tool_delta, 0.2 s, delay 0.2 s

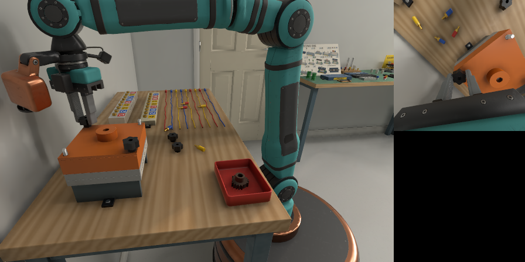R -275 204 482, 0 100 0, 94 0 -34, 29. Camera 349, 0 45 89, 100 1 0

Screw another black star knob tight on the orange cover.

R500500501500500505471
